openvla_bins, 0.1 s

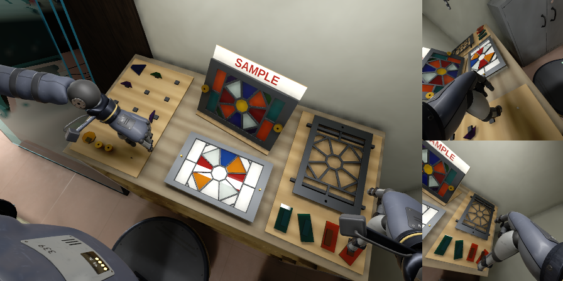R 290 147 430, 2 42 91, 54 -77 34, 72, tips 15 -12 123, 15 106 124, 6 44 74, -10 40 66, -21 39 60. L -219 19 710, 1 46 89, -94 -30 16, 26, tips 15 -19 124, 15 -75 125, 6 -44 74, -10 -40 66, -21 -39 59. Base. Camera 708, -3 -42 -91

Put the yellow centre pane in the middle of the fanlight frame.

128 128 128 128 128 128 190 128 128 128 128 128 128 128 128 128 128 128 128 128 128 128 104 123 131 129 128 126 68 128 128 128 128 128 128 128 128 128 128 128 128 128 128 128 128 128 128
